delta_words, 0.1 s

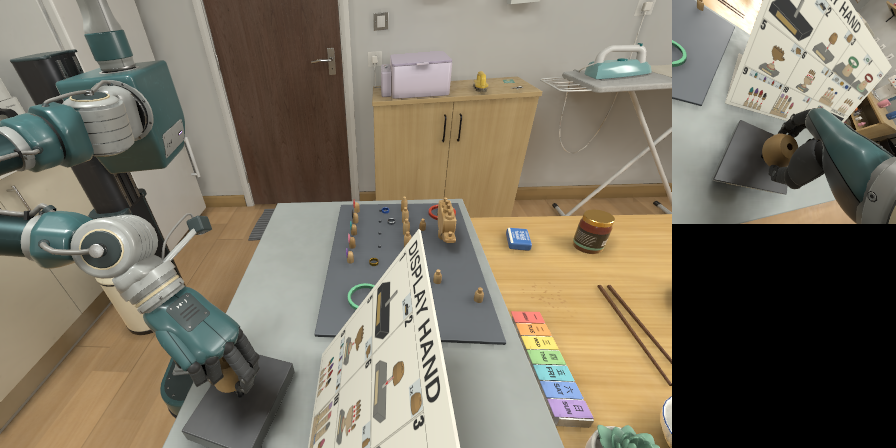R -187 420 283, -1 100 -3, 87 -1 -49, 45, tips 15 17 124, 24 77 125, 6 76 125, -10 42 56, -22 42 50. Base. Camera 513, -5 55 83, 100 9 0

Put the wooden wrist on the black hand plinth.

R down 6 tipaway 0 close 15t501512498i499493499m500495498r500499501l500500500 B500500500
